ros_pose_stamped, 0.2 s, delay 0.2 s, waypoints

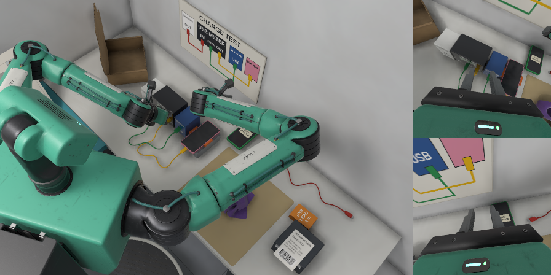R 661 -288 160, 66 -40 -64, -52 -85 0, 36. L 548 -57 156, 65 -15 -75, -22 -98 0, 36. Base. Camera -230 -407 1301, 52 13 -84, 27 -96 2
right_pose: {position: {x: 0.6608, y: -0.2879, z: 0.1598}, orientation: {x: 0.870, y: -0.246, z: 0.411, w: 0.114}}
right_gripper: {position: 0.0359}
left_pose: {position: {x: 0.5482, y: -0.0574, z: 0.1558}, orientation: {x: 0.929, y: -0.103, z: 0.353, w: 0.039}}
left_gripper: {position: 0.0359}
base: {forward: 0.0000, left: 0.0000, turn_left: 0.000}

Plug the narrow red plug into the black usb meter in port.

right_pose: {position: {x: 0.6611, y: -0.2876, z: 0.1597}, orientation: {x: 0.873, y: -0.241, z: 0.410, w: 0.109}}
left_pose: {position: {x: 0.5484, y: -0.0575, z: 0.1557}, orientation: {x: 0.929, y: -0.103, z: 0.353, w: 0.039}}
base: {forward: 0.0131, left: -0.0062, turn_left: -0.235}
